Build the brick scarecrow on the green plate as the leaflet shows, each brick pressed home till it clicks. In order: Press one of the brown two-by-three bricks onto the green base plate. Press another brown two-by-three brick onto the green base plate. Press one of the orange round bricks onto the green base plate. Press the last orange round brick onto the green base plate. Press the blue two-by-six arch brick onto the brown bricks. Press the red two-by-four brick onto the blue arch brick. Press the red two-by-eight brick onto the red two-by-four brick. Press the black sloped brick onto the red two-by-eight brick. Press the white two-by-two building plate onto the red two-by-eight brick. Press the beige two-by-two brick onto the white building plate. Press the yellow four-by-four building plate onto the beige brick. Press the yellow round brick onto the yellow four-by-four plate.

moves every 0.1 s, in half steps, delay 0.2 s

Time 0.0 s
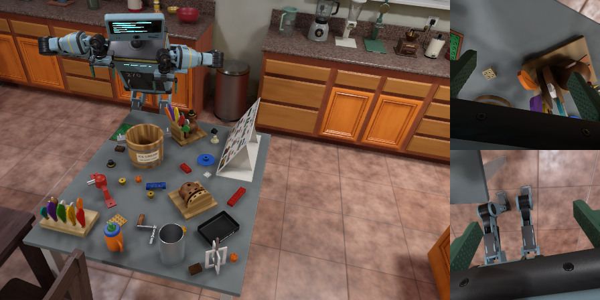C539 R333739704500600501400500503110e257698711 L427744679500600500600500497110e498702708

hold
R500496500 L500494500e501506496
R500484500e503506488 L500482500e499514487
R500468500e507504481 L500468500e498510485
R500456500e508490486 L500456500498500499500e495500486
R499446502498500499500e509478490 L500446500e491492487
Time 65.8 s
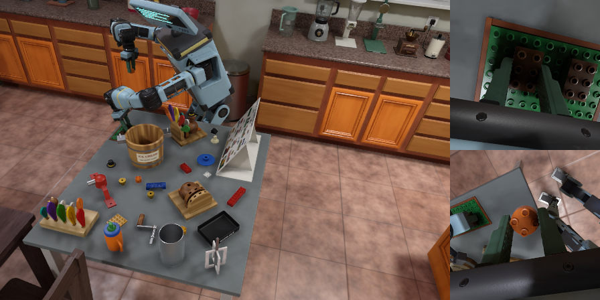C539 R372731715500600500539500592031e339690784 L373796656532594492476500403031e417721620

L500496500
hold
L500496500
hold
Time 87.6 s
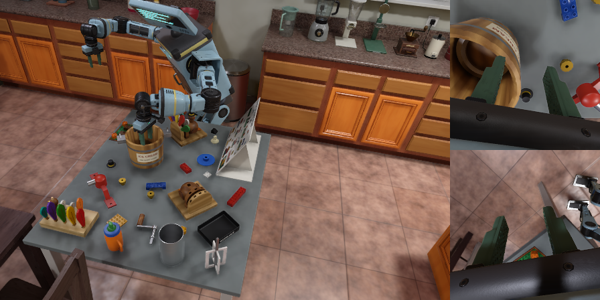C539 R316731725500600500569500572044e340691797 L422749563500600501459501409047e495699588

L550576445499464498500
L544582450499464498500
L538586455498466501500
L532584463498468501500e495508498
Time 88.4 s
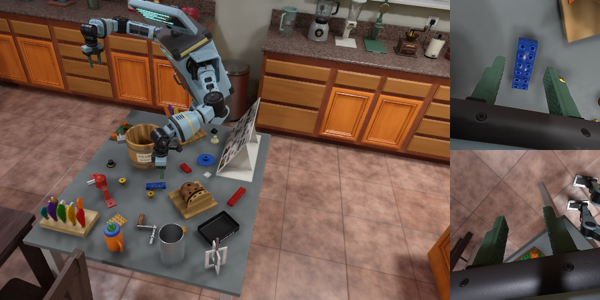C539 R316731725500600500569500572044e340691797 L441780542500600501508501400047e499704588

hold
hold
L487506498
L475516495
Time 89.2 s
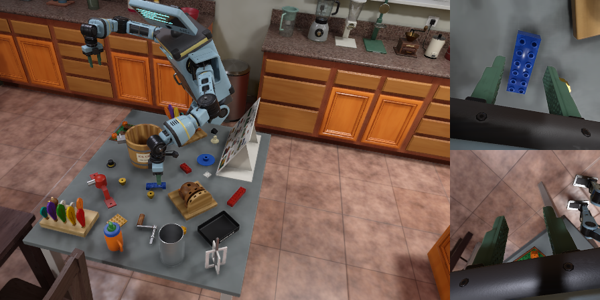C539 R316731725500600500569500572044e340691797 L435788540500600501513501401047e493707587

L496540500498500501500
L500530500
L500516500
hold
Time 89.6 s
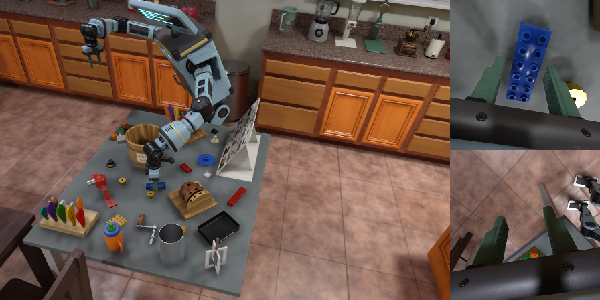C539 R316731725500600500569500572044e340691797 L432797540500600500513500401047e486711587

hold
L500500500500500500460
L502500499500500500460
L500500500500500500460
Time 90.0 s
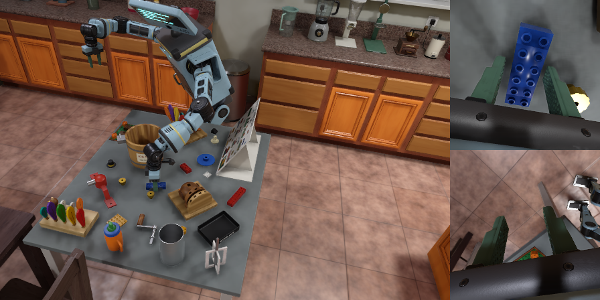C539 R316731725500600500569500572044e340691797 L432798540499600500513500401047e485712587

hold
hold
hold
L500480500500502500500
L499456503500508500500
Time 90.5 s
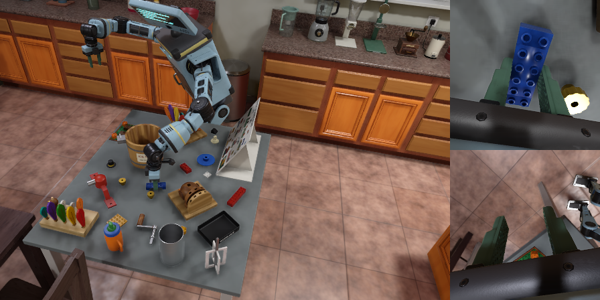C539 R316731725500600500569500572044e340691797 L432798540499600500513500401031e485712587

L495430512500516500500
L488412524500526500500
L483402532500530500500
L481402537502532499500e522468502
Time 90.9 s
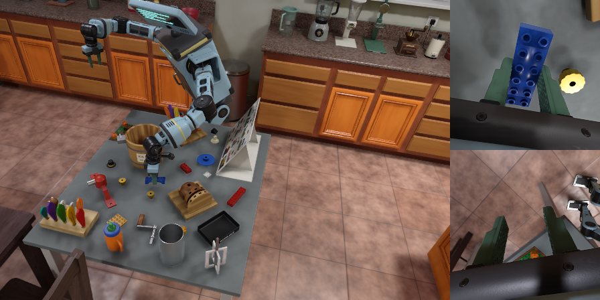C539 R316731725500600500569500572044e340691797 L431787542499600500504500400031e489709587

L478404541502532499500e514470502
L477406542502532499500e507476501
L475410547500534500500e502480499
L470414554500534500500
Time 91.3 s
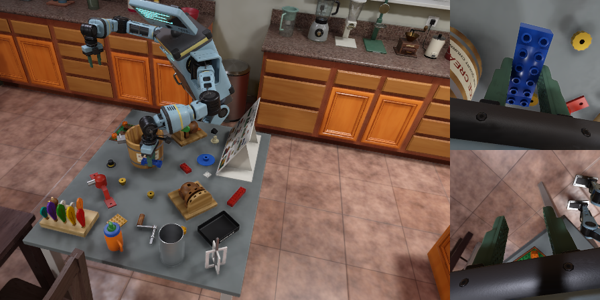C539 R316731725500600500569500572044e340691797 L427765550499600500480500402031e494702587

L465424563499536498500
L460434571500536500500
L456448580502536499500
L454460585502536499500
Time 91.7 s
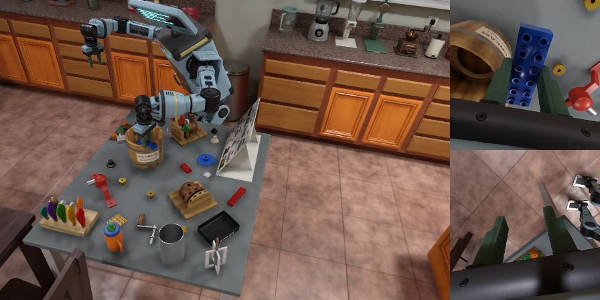C539 R316731725500600500569500572044e340691797 L420747563500600499454499411031e494698587

L452472589500536500500
L448484590500534500500e456484498
L447494593502532499500
L447498593502532499500
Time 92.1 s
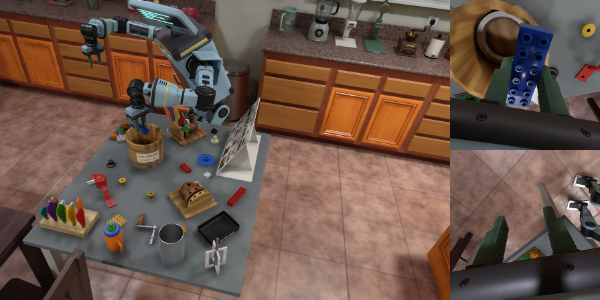C539 R316731725500600500569499572044e340691797 L409739582500600500432500427031e487696587

L447504593502532499500
L447504593501532502500
L447510593501534502500e430494509
Re501496502 L449520592500534500500e428494513
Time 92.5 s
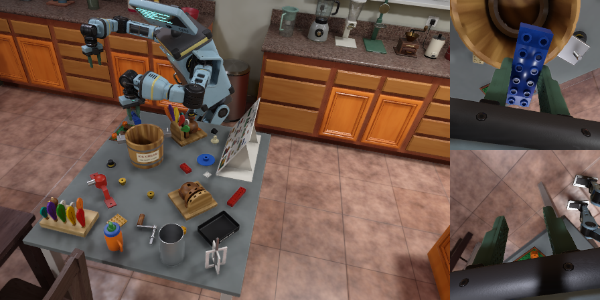C539 R316731725500600500569499572044e340691797 L398739602501600500416501445031e474694587

L452532589500536500500e425504517
L451542584501536502500e427512520
L457560577500536500500e432520522
L459566569501536502500
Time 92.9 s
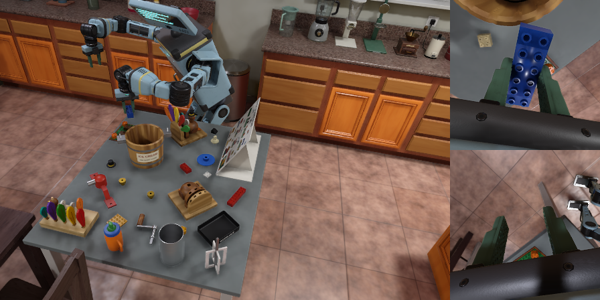C539 R316731725500600500569499572044e340690797 L387745622501600500405501470031e459693590

L466582561500534500500
L471588552500532500500
L473590548501532502500
L475592543501532502500
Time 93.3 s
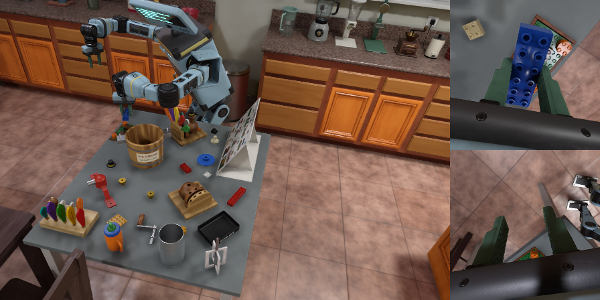C539 R316731725500600500569499572044e341690797 L379761637501600500400501496031e445699595

L478590536500530500500e462542527
L484582529500526500500e471534522
L492564515501516502500e485528515
L497544504501508502500
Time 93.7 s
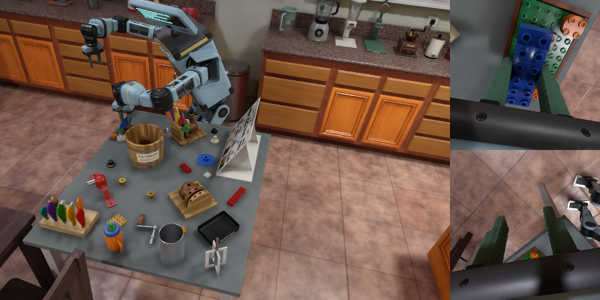C539 R316731725500600500569499572044e341690797 L373781646501600500402501519031e435709601

L500522500
L500508500
hold
hold
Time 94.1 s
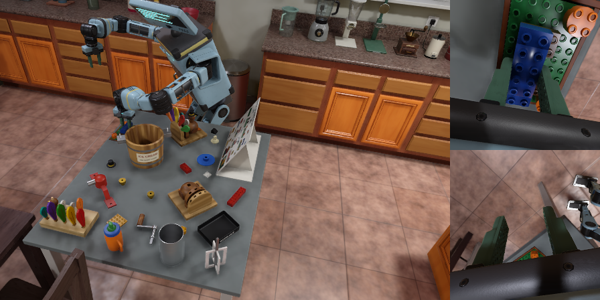C539 R316731725500600500569500572044e341690797 L373789647500600500403500525031e433714603

L502504504
L501510506500498500500
L501512506
L500508504
L499508503
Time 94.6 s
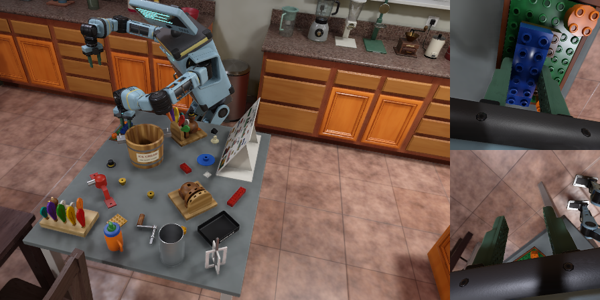C539 R316731725500600500569500572044e341690797 L373790648500600500403500525031e433715603

L500508500
L500508500
hold
hold
